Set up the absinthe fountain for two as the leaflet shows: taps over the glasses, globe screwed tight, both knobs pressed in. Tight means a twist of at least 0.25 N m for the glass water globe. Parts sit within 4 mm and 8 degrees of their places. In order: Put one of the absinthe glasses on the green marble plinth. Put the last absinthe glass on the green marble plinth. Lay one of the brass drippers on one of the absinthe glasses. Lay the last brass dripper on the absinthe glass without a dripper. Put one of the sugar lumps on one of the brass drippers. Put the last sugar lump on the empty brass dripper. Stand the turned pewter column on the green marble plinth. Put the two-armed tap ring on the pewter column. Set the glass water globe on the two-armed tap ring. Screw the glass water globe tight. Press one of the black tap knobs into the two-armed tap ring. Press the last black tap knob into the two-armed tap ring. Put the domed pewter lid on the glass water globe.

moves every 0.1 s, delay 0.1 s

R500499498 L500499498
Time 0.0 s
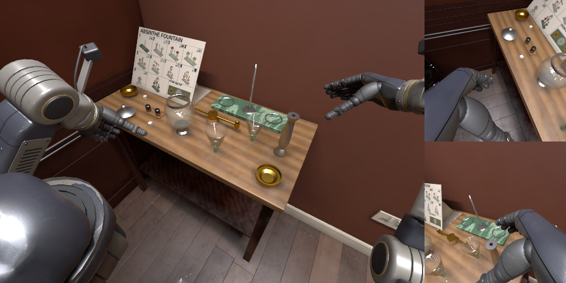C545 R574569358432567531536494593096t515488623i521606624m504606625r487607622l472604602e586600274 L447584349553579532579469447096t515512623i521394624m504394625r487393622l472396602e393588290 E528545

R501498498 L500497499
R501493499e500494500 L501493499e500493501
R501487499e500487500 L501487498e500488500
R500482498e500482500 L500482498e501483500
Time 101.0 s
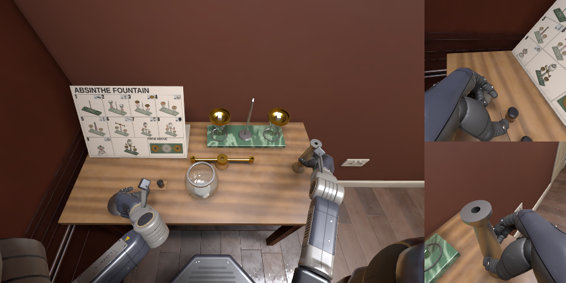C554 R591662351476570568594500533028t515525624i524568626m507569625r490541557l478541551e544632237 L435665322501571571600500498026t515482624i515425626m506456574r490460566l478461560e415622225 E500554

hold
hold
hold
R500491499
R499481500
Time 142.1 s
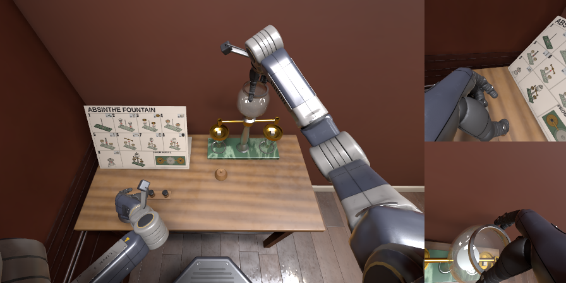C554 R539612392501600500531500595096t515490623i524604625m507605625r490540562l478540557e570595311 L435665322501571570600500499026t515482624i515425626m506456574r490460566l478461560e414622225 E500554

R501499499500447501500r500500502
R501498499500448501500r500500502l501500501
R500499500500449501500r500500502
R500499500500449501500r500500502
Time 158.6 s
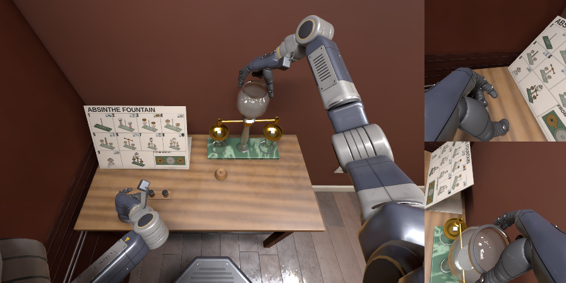C554 R539612392500600499412501548096t515490624i524602625m506604625r490541565l479539559e578586312 L435665322501571571600500499026t515482624i515425626m506456574r490460566l478461560e414622225 E500554

R500499498500502500500t499502500i500500501m500501500
R501499497500528499500t499505502i500499501m500502501l500500499e517523486
R501499497500542499500t500511503i499496501m500498501r500500497l500500497
R500499497500549500500t502514502i499492501m500494500l501500497
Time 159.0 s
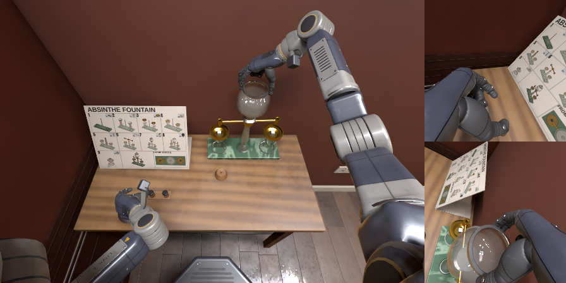C554 R539612392500600499411500545087t514496624i524597626m506598625r490541565l479539559e578585312 L435665321501571570600500499026t515482624i515425626m506456574r490460566l478461560e415622224 E500554

R499499498500551500500t502512502r500500497
R499499498500551500500i499490501m500493500r500500497l501501497
R499499498500552500500t503510501
R499499498500553500500r500500497
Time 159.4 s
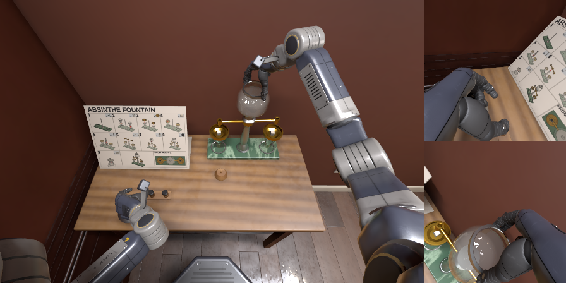C554 R539612392500600499466501594084t514499626i524597625m506598625r490541562l479539556e581595306 L435665322501571570600500499026t515482624i515425626m506456574r490460566l478461560e414622225 E500554

R499499498500554499500r500500497l500500498e476493513
R498499497500554499500
R498499498500554499500
R498499498499553499500t501510501i498491501r499501498l500501499
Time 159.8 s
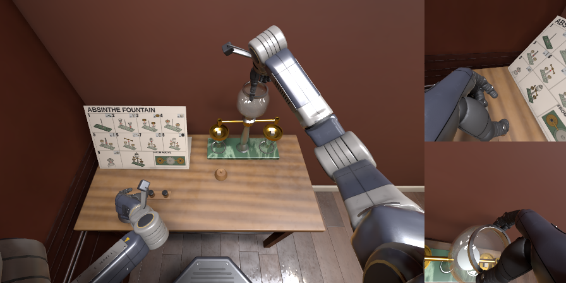C554 R539612392499600500545501589084t516499625i524597625m506598626r491541558l479540553e571593311 L435665321501571570600500499026t515482624i515425626m506456574r490460566l478461560e414622225 E500554

R498499498499548499500
R498499498500544499500
R498499498500537499500t500506501i500495501m500497500
R498498497499527500500t500501500i501500500m500499500r500500501
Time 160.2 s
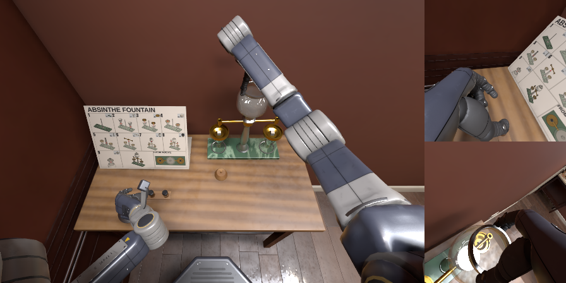C554 R539612393500600501594500535084t516498625i524597625m506597626r490541557l479541552e553584318 L435665321501571570600500499026t515482624i515425626m506456574r490460566l478461560e414622225 E500554

R498498497499517500500t501499500i500501500m500501500
R499499497499508500500t501497500i500502500m500502500
Rt501496500i500503500m500503500l500499500
Rt500495499i500505500m500505500r500499502l500499502
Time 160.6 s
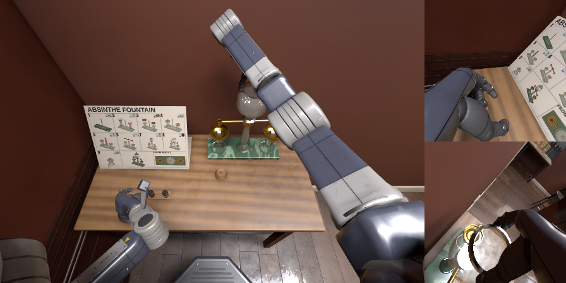C554 R539612393500600500600500507088t516497625i524600625m506600625r490541558l479541552e544575320 L435665321501571570600500499026t515482624i515425626m506456574r490460566l478461560e415622225 E500554

R500499497t499496499i499504500m500505500r500500502l501498503
Rt499496499m500503500r500499506l501499505
R501500498500499500500
R502500499500493500500r500500504
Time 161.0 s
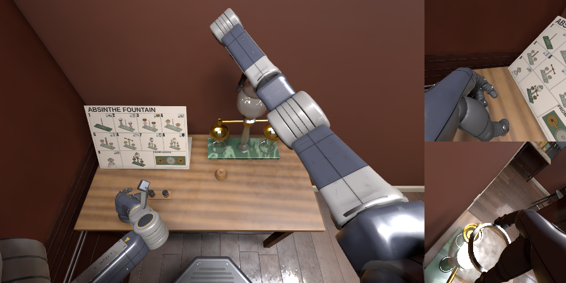C554 R538612392500600500600500507096t515491624i524604625m506605626r490541561l479539555e543575320 L435665322501571571600500499026t515482624i515425626m506456574r490460566l478461560e415622225 E500554

R503501499500485500500t500499500r500500502l500500502e520515498
R503501498500473500500r500500502
R502500498500463500500
R502499498500456500500l500500501
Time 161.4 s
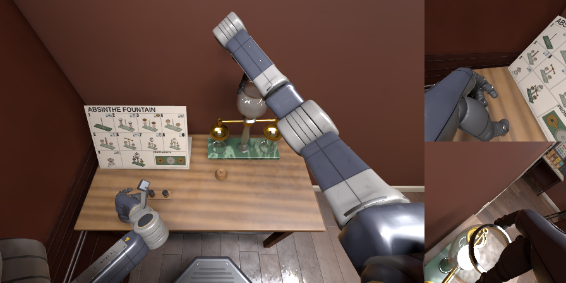C554 R539612392500600500595500531096t515490624i523603625m506605626r490540565l479539558e552582319 L435665322501571570600500499026t515482624i515425626m506456574r490460566l478461560e415622225 E500554

R501499498500451500500e542524484
R501499498500448501500
R500499499500446501500
R500499499500446501500e532510484
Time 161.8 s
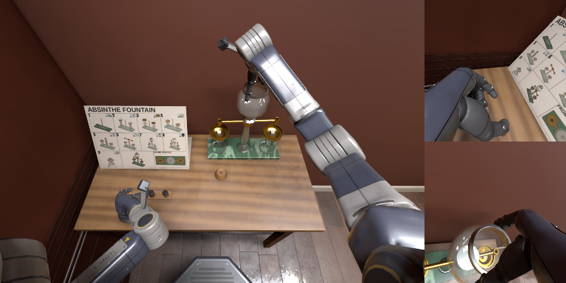C554 R539613392500600499550500587096t515490624i523603625m506605626r490540566l478539559e569593312 L435665322501571570600500499026t515482624i515425626m506456574r490460566l478461560e414622225 E500554

R500499499500447501500
R501499500500447501500
R501499500500448501500
R500499500501449501500
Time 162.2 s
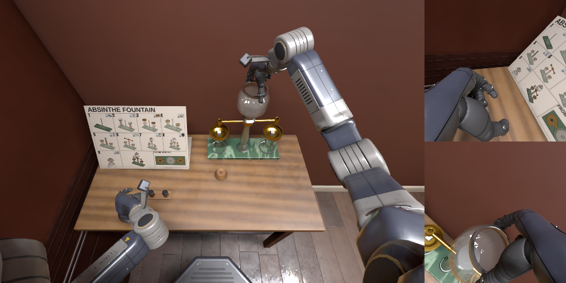C554 R539613392501600499470501595096t515490624i523603625m506605626r490540566l478539559e580595307 L435665322501571570600500499026t515482624i515425626m506456574r490460566l478461560e414622225 E500554

R499499499500449501500
R499498499500451501500t500508501i500495500m500495500
R500498499500457501500t500514501i500489500m500489500
R500499499500472501500m500489500
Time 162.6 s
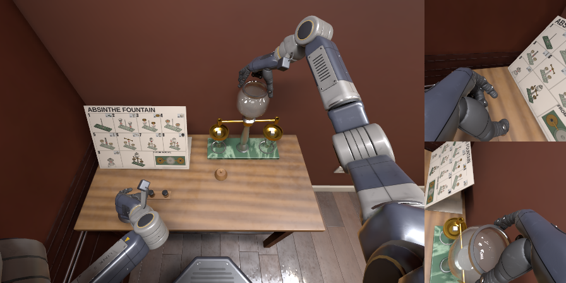C554 R539613392501600500412501547096t515491624i523601626m506604626r490540566l478539559e578586312 L435665322501571571600500499026t515482624i515425626m506456574r490460566l478461560e414622225 E500554

R500499498501501500500t499500500i501505499m500501500
R500498498501528499500t500509502i500504500m501500500r500500499l500501499e518524485
R500498497500543500500t500517502i499498501m500496500r500500497l501501498
R500499497500549501500t502522502i499491502m500491500l501501497
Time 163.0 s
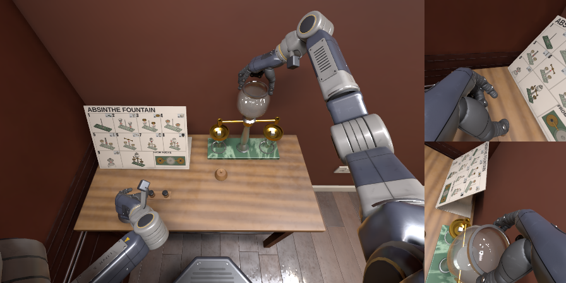C554 R539613392501600500410501544089t514496624i524602626m506599626r490540566l478539559e579585312 L435665321501571570600500499026t515482624i515425626m506456574r490460566l478461560e414622224 E500554

R499500498500551500500r500500497
R498500499500551499500t503520501i500491502m500491500r500500497l501500498
R498500499501552500500r500500497l500500498
R499500499501553500500r500500497l500500498e484500507
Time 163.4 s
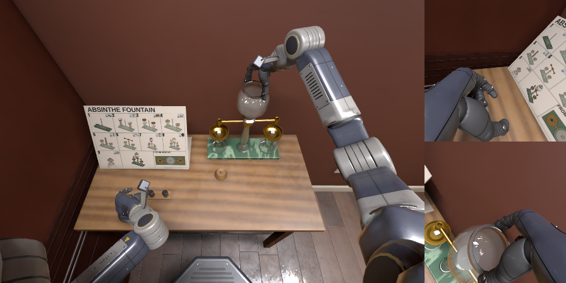C554 R539612392500600499465501594084t513499625i524600626m506597626r490540562l479540556e581594306 L435665322501571570600500499026t515482624i515425626m506456574r490460566l478461560e414622225 E500554

R499500499500554499500r500500497l500500498
R499499499500554499500
R499499499500554499500r500501498l500501498
R499499499500553499500e457477520
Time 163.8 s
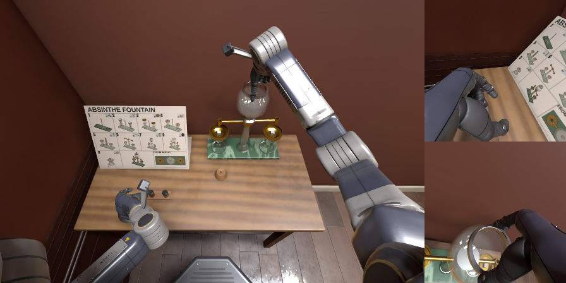C554 R539613393499600500544500590084t513499625i524599626m506597626r490540559l479540553e571593311 L435665322501571571600500499026t515482624i515425626m506456574r490460566l478461560e414622225 E500554

R499499499500549499500
R500499499500544499500t504521501r500501499l500501499
R500499499499538499500t502511501i499496501m500496500
R500499499499528500500t500501500i500500501m500499500r500499500l500499500
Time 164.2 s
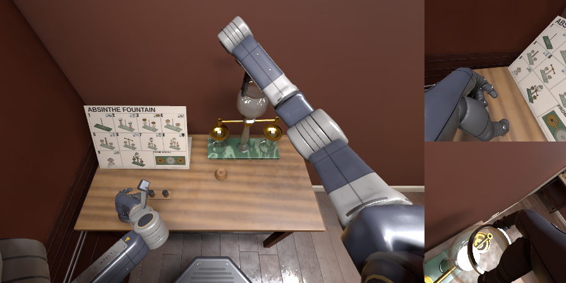C554 R539613393500600501593500536084t513499625i524599626m506597626r490541557l478541552e554583318 L435665322501571571600500499026t515482624i515425626m506456574r490460566l478461560e415622225 E500554

R500499499500514500500t500499500i500502499m500502500r500499501l500499501
R500499498500497499500t500498500m500503500
R501499498500481499500t501497500m500503500
R502500498500467500500t500496500m500503500e535526493
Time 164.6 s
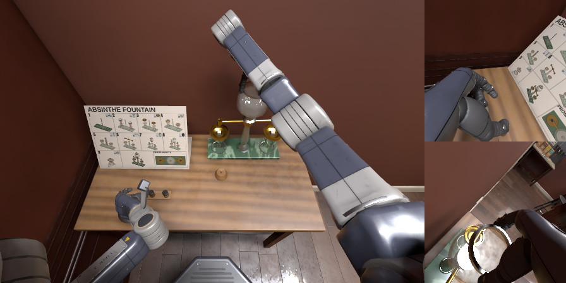C554 R539612393500600500599500515088t512497625i524601626m506600626r490540558l478540552e547577320 L435665322501571570600500499026t515482624i515425626m506456574r490460566l478461560e415622225 E500554

R502500498500459501500
R502500498500454500500t501497499i500502500m500503500r500500502l501500502
R501499498500449500500t502497500i500503500l500500502e542521484
R500499498500447500500r500501504l501498503
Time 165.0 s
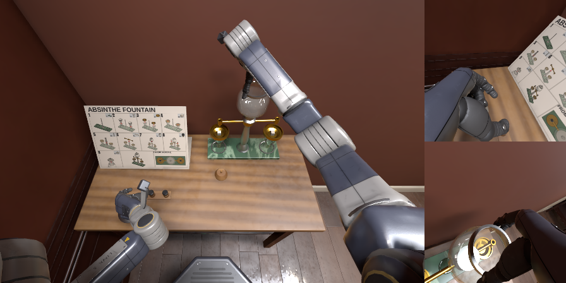C554 R539613393500600500573500568094t513493624i524602625m506603626r490540558l478540553e563589315 L435665322501571570600500499026t515482624i515425626m506456574r490460566l478461560e414622225 E500554

R500499499500446501500t501498500m500501500r500500504l501498503
R500499499500446501500t501499500l501498503
R501499499500447501500l500500502e522500491
R500499499500448501500i500502499r500500502
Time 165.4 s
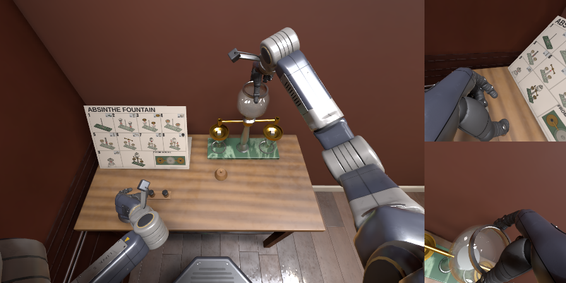C554 R539613392501600500500500600096t514490624i523602626m506604626r491540563l479538557e578595307 L435665322501571570600500499026t515482624i515425626m506456574r490460566l478461560e414622225 E500554

R501498500500448501500l500500501
R500498500500449501500i500503499r500500502l500500501
R500499499500449501500t500503501m500499500l500501502
R499499498500454501500t500512501i501503499m500491500
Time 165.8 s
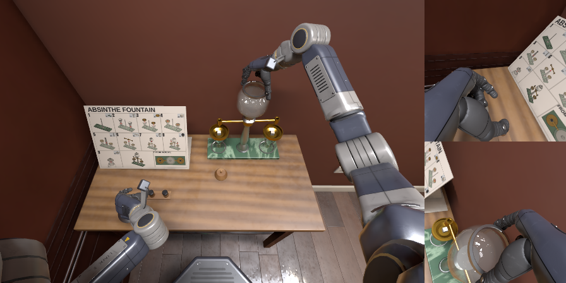C554 R539613393501600500428501570096t515490624i523601626m506604626r491540565l479538558e581590309 L435665322501571570600500499026t515482624i515425626m506456574r490460566l478461560e414622225 E500554

R499498499500461500500t500513501m500489500
R499499499500475500500m500489500
Rt499500501i500499500m500502500
R499498498501498500500t499509502i500496501m500499500r499500498l500500498
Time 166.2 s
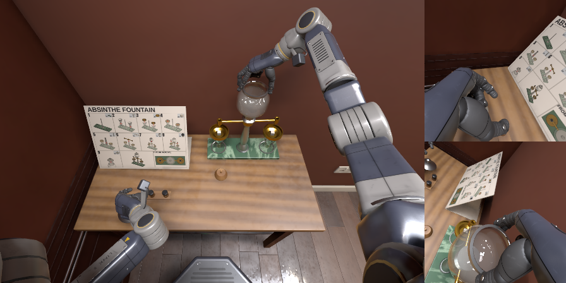C554 R539613392500600499402500520088t516497624i524602625m506597626r491540566l479539560e573577317 L435665322501571570600500499026t515482624i515425626m506456574r490460566l478461560e414622225 E500554

R500498498t499519502i499492502m500496500r500500497l501500497
R500499499500501500500t499521502i500494501m500493500r500500497
R499500499500511500500t500520501i500493501m500492500r500500497l501501497
R499500499500526499500i499492501r500500497
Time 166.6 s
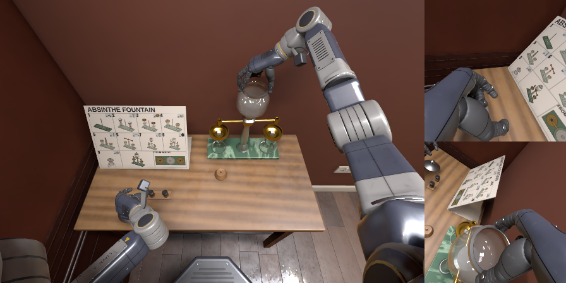C554 R539613393500600500402500519085t516498625i524598627m506597626r490540563l479539557e573577317 L435665322501571571600500499026t515482624i515425626m506456574r490460566l478461560e414622225 E500554

R500500499500536499500i499493501r500500497l500500498e522528482
R500500499500540500500r500500497l500500498
R500500499500541500500
R500500499500541500500r500501497l500501498
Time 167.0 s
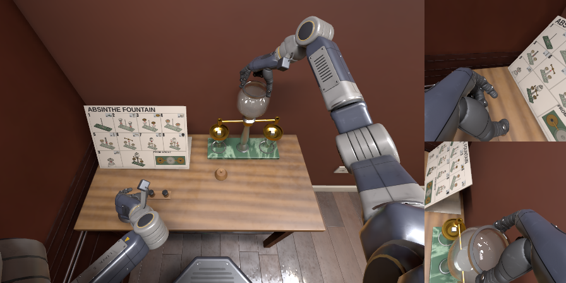C554 R539612393500600500422500563084t516497625i524598627m506596626r490540560l479540554e582589310 L435665322501571570600500499026t515482624i515425626m506456574r490460566l478461560e414622225 E500554

R500500499500542499500
R500499499499542499500
R500499499499542500500t501520501r499501499l500501498
R500500498500542500500
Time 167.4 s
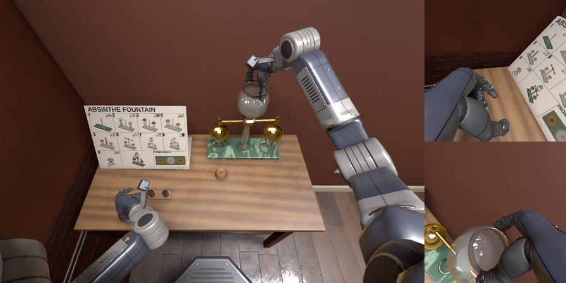C554 R539612393500600500475500597084t515498625i524598627m506596626r490541557l479541552e582594306 L435665322501571570600500499026t515482624i515425626m506456574r490460566l478461560e414622225 E500554

R500499498500542500500e482493511
R501499498499542500500t502520501r500502499
R501499498499541500500
R500499498499541500500
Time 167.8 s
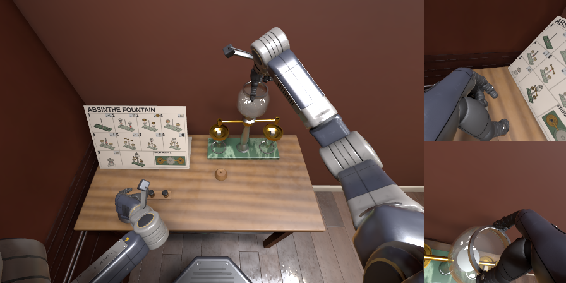C554 R539613393500600501538499593084t516498625i524598627m506596626r490542556l478542551e574593310 L435665322501571570600500499026t515482624i515425626m506456574r490460566l478461560e414622225 E500554

R500499498499542500500
R500499498499542500500
R500499498499540500500e462473513
R500499498500536500500
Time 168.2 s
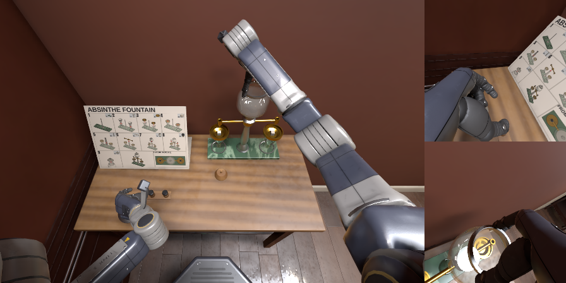C554 R539613393500600500586500551084t517498625i524598627m506596626r490543556l478542551e559586317 L435665321501571570600500499026t515482624i515425626m506456574r490460566l478461560e414622225 E500554

R500499498500532501500
R500499497500520501500
R500499497500507500500
hold
